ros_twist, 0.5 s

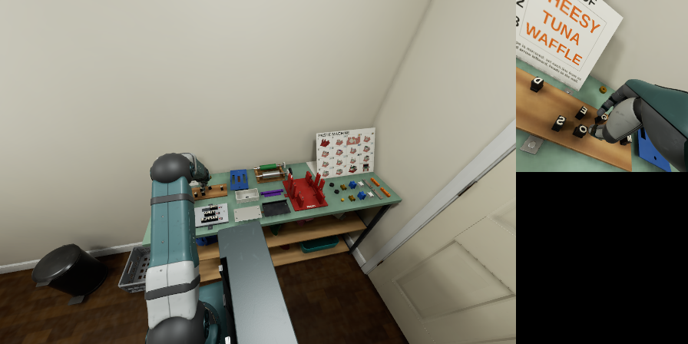R 37 -671 64, 13 -3 -99, -24 -97 0, 11, tips 15 28 124, 15 65 125, 6 43 74. Base. Head -105 41. Camera -82 91 797, -20 -73 -66, -97 26 0

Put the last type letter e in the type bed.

twist: {linear: {x: 0.021, y: -0.019, z: -0.002}, angular: {x: 0.00, y: 0.00, z: 0.03}}
gripper: {position: 0.012}
thumb: {thumb_x: 0.000, thumb_y: 0.000, thumb_z: 0.000}
index: {index_x: 0.000, index_y: 0.000, index_z: 0.000}
middle: {middle_x: 0.000, middle_y: 0.000, middle_z: 0.000}
cmd_vel: {linear: {x: 0.000, y: 0.000}, angular: {z: 0.000}}
head: {pan: 0.00, tilt: 0.00}
